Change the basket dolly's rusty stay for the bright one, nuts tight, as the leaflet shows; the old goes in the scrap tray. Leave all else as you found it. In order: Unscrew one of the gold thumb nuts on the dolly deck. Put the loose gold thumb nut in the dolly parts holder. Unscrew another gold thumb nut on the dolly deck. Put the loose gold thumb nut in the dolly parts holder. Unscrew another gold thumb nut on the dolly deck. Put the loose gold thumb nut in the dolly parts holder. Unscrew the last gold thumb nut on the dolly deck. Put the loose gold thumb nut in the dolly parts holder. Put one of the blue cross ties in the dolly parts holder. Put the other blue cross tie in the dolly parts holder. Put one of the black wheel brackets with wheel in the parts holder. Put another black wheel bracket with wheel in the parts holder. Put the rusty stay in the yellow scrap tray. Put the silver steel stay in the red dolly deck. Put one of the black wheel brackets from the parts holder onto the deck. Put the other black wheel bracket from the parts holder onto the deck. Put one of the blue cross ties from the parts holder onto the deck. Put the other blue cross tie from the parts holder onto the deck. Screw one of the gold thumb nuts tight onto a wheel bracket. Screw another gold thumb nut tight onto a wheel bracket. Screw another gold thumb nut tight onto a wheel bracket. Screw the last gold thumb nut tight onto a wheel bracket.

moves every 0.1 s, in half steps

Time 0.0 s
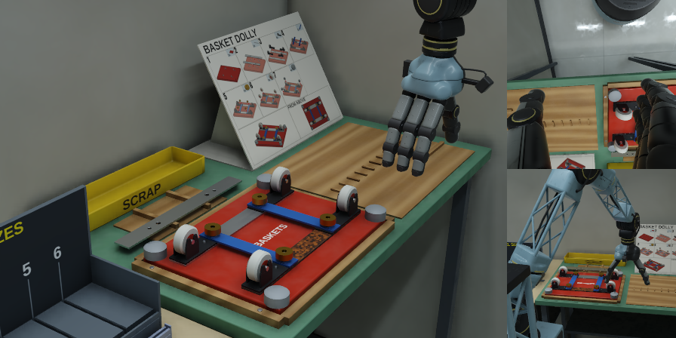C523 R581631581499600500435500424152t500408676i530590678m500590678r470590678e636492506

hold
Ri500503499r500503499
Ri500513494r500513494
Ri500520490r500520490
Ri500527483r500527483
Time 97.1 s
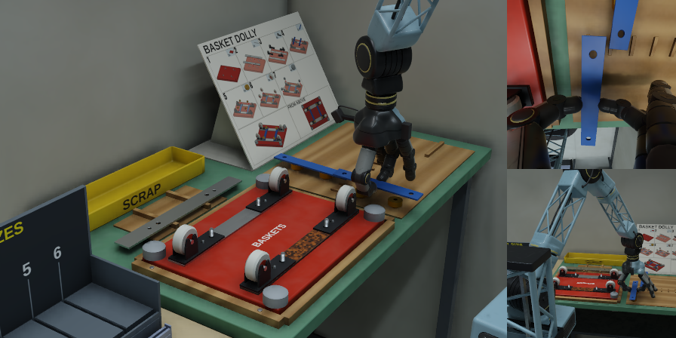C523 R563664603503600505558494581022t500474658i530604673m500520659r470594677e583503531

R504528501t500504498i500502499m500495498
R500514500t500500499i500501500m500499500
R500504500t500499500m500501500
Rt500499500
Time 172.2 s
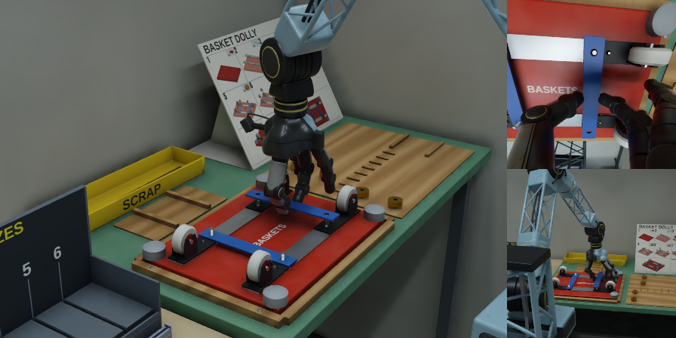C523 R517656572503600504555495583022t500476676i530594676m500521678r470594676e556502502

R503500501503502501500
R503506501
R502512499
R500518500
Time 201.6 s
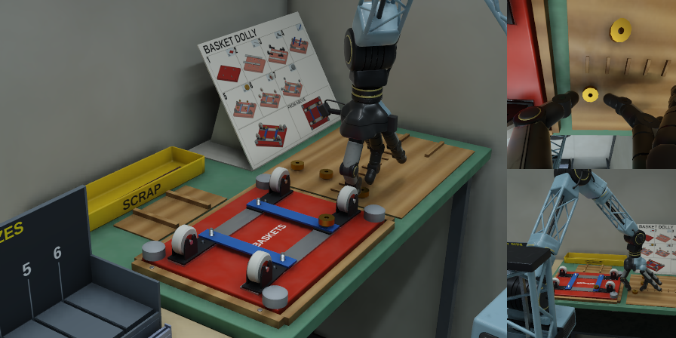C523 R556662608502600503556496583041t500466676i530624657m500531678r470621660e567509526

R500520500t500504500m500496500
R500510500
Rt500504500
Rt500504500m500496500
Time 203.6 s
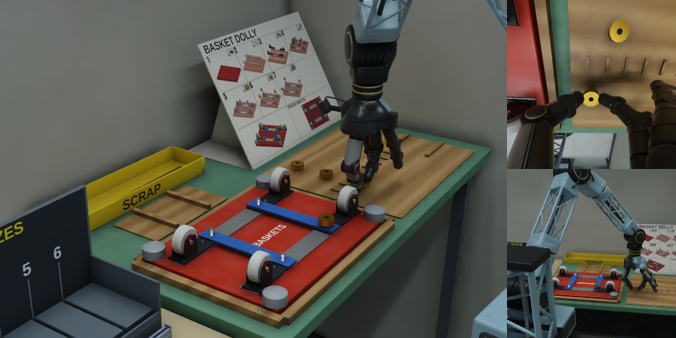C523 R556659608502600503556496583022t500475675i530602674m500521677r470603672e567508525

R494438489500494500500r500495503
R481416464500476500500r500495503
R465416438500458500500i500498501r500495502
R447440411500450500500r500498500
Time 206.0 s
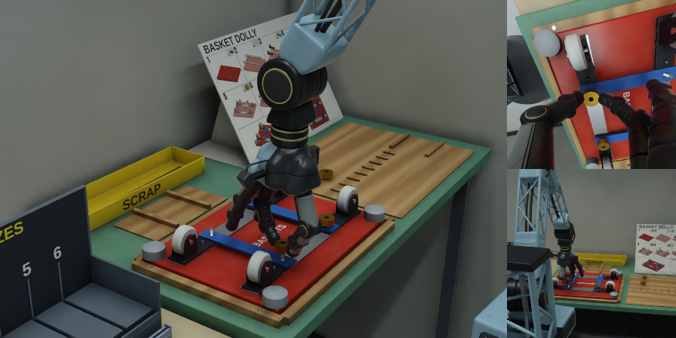C523 R512653530497600502435496576022t500475675i530598676m500521677r470594677e570490489

R500512500
R500516500
R500512500
R500506500
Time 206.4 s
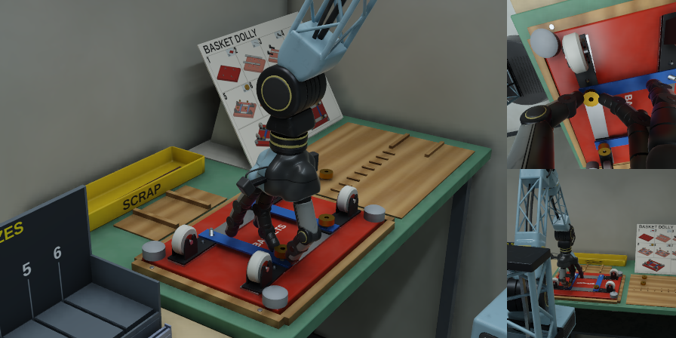C523 R512656530497600502435496576022t500475675i530598676m500521677r470594677e568491491

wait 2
R500504500t500508498m500488496
Rt500503499m500496499
Rt500499500m500501500
R501502502
R501500502t500499500
R497498499t500499500m500501500
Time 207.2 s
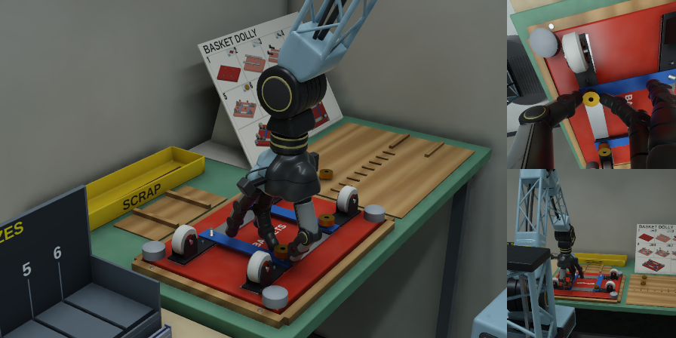C523 R512656530497600502435496576026t500474676i530598676m500523678r470594677e568491491

R482498485499500496500t500497500m500503500
R472500470496500495500t500493500i500509495m500508500r500510495
R494502453496500495500t500493500i500516490m500507500r500517491
R529502451t500496500i500520487r500517490
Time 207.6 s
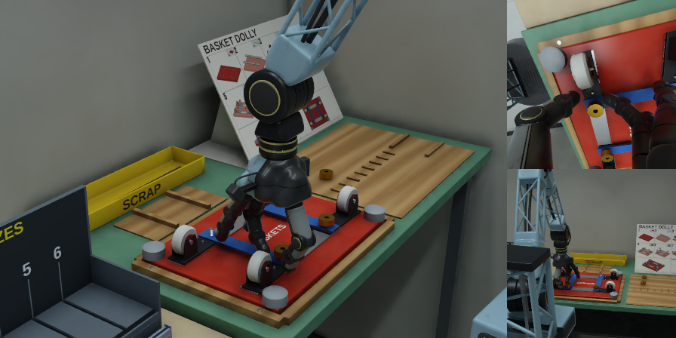C523 R509656525500600500435500576037t500468676i530605671m500529678r470603672e565492489

R539500490i500516489r500516489
R532500535i500511491r500514489
R546502547i500506494r500511491
R560500536i500503497m500494499
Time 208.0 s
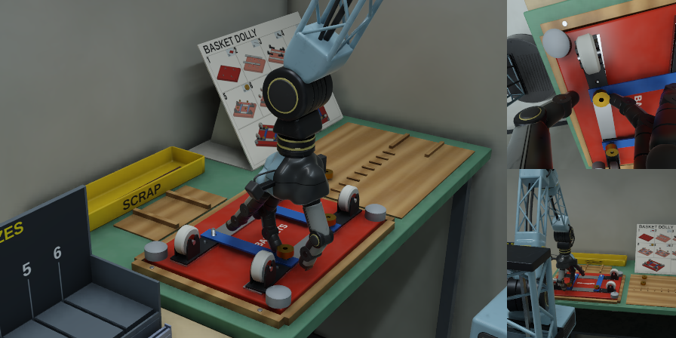C523 R518656528500600500434500575049t500467676i530619662m500540679r470622659e569490490

R509498556m500490499r500504497
R445500583m500488498
R430504548m500495499
R455502482i500505496m500500501
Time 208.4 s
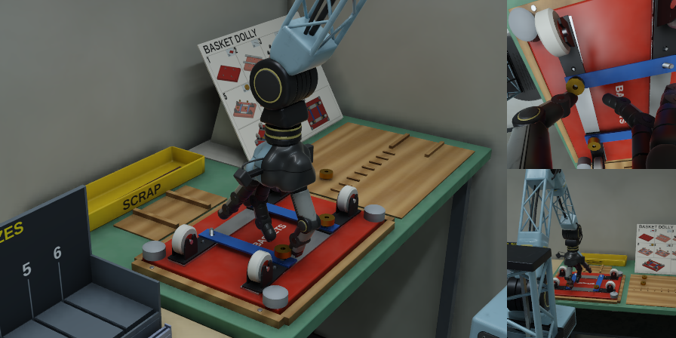C523 R511657538501600499435501576042t500464676i530620661m500529677r470625657e566494496

R453496457m500502501
R436500463t500506499
R486502443t500511499
R556500419t500514498
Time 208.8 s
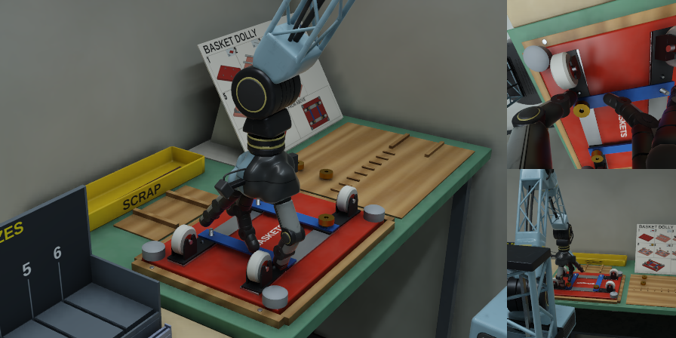C523 R505657530501600500435501576044t500463676i530625657m500531678r470625657e563494491

R573496453t500506499
R545498520t500501500
R546502545t500498500
R560500536m500494498
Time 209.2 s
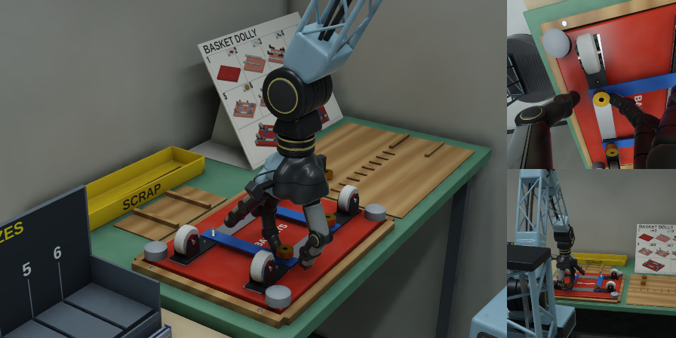C523 R518656528500600500434499575048t500468676i530625657m500540680r470625657e569490490

R509498554m500490498
R443502584m500488497
R430504548m500495499
R455500482m500500501
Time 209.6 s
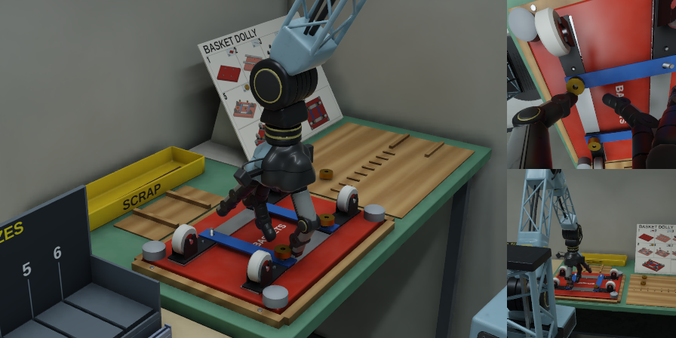C523 R512657539501600499435501576041t500464676i530625657m500529677r470625657e566494496

R453496457m500502501
R436500463t500506500
R486502443t500511499
R556500419t500514498
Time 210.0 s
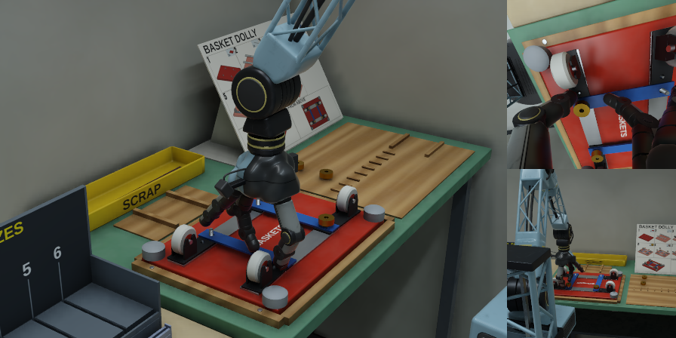C523 R507657527501600500435501576042t500465676i530625657m500531678r470625657e563494491

R573496453t500506499
R545498520t500500499
R546502545t500498500
R560500536m500494499
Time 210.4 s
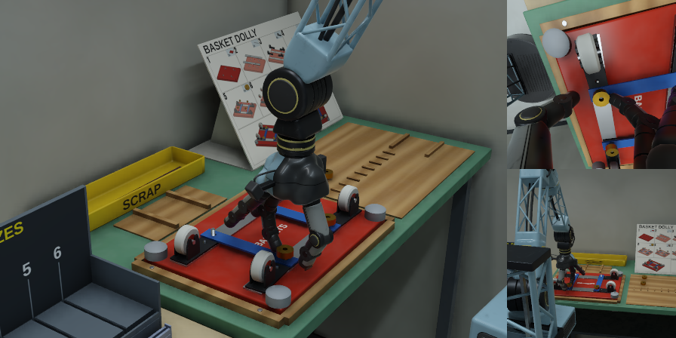C523 R516656528500600500434499575047t500468676i530625657m500539679r470625657e569490490

R509498554m500490498
R443502584m500488498
R428504549m500495499
R455500482m500501500
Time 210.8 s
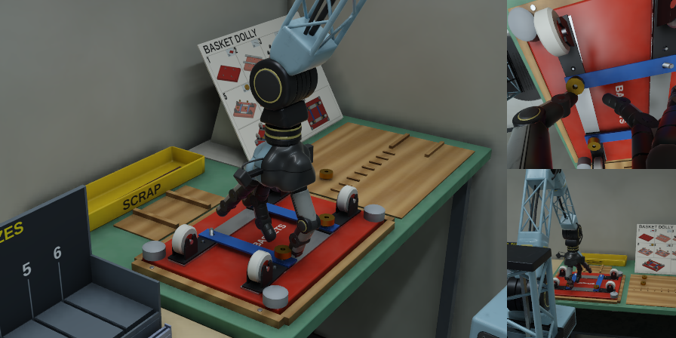C523 R511657539501600499435501576041t500464676i530625657m500529677r470625657e566494496

R452496455
R438500463t500506499
R486502443t500511498
R556498419t500513498
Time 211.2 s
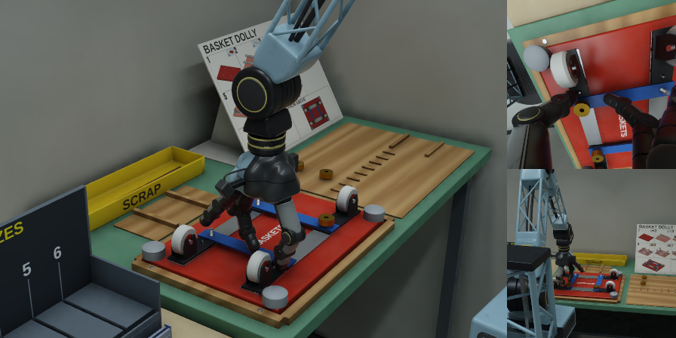C523 R507657527501600500435501576042t500466676i530625657m500531678r470625657e563494491

R571496454t500506499
R545498520t500501500
R546504545t500498500
R560500536m500494499
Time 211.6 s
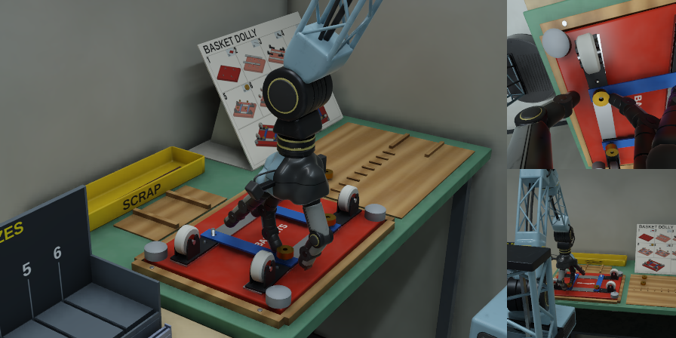C523 R516656528500600500434499575046t500468675i530625657m500538679r470625657e569490490

R509498554m500490499
R443502584m500488498
R430504548m500495499
R455500482m500501500
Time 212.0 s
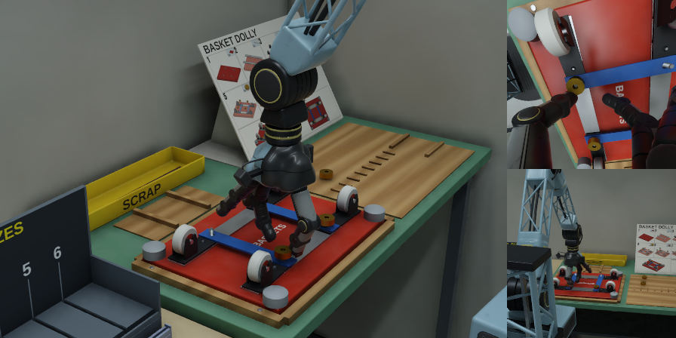C523 R511657538501600499435501576042t500463676i530625657m500529677r470625657e566494496

R453496457t500503500
R434500468t500506500
R466502470t500511499
R515500459t500514498
